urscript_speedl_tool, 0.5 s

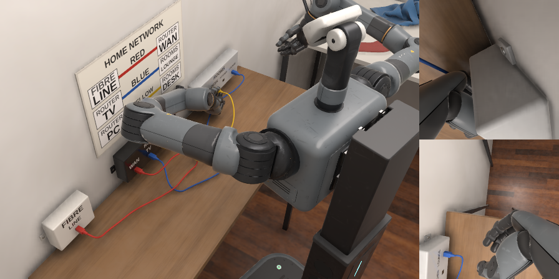R 265 906 1382, -84 46 -30, 36 87 33, 25, tips 17 26 123, 25 68 125, 6 67 124, -13 40 67. L 30 1015 1254, 36 5 93, -5 -100 7, 4, tips 15 -37 123, 25 -59 126, 6 -58 124, -14 -43 56. Base. Camera 1077, 0 71 71, 100 0 0

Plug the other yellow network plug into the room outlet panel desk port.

speedl(in_tool([0.000, 0.000, 0.000, 0.00, 0.00, 0.00]), a=5) # right
rq_move(187) # right
set_thumb([0.000, 0.000, 0.000]) # right
set_index([0.000, 0.000, 0.000]) # right
set_middle([0.000, 0.000, 0.000]) # right
set_ring([0.000, 0.000, 0.000]) # right
speedl(in_tool([0.015, 0.005, 0.005, 0.00, 0.00, 0.00]), a=5) # left
rq_move(255) # left
set_thumb([0.000, 0.000, 0.000]) # left
set_index([0.000, 0.000, 0.000]) # left
set_middle([0.000, 0.000, 0.000]) # left
set_ring([0.000, 0.000, 0.000]) # left
set_base([0.000, 0.000, 0.000])
